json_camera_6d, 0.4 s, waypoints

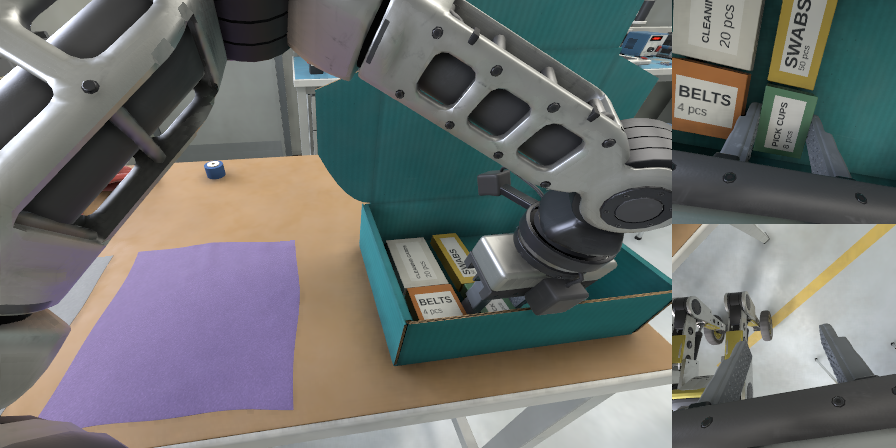R 398 133 79, -1 78 63, 96 18 -21, 69. L 194 100 357, -2 64 77, 99 -8 10, 44. Base. Head 24 39. Camera 322, 0 -78 -63
{"right": {"position": [0.398, 0.133, 0.079], "rotation": [0.277, -0.603, 0.748, 0.961, 0.181, -0.210], "gripper": 0.069}, "left": {"position": [0.194, 0.100, 0.357], "rotation": [-0.128, -0.766, 0.630, 0.992, -0.084, 0.099], "gripper": 0.044}, "base": [0.000, 0.000, 0.000], "head": [0.419, 0.679]}

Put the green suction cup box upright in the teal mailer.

{"right": {"position": [0.398, 0.133, 0.079], "rotation": [0.277, -0.603, 0.748, 0.961, 0.181, -0.210], "gripper": 0.069}, "left": {"position": [0.193, 0.100, 0.357], "rotation": [-0.128, -0.766, 0.630, 0.991, -0.084, 0.099], "gripper": 0.051}, "base": [0.000, 0.000, 0.000], "head": [0.416, 0.679]}
